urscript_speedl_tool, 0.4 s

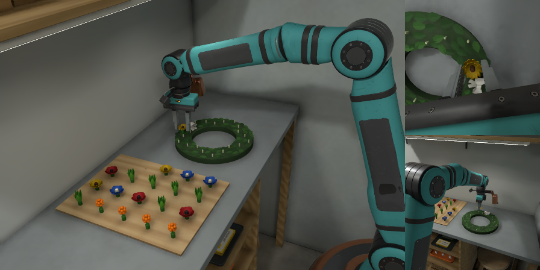R -93 627 1137, 0 100 0, -95 0 32, 32. Camera 692, -2 51 86, 100 4 0

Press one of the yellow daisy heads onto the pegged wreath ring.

speedl(in_tool([-0.001, -0.001, 0.047, 0.01, 0.00, 0.00]), a=5)
rq_move(207)
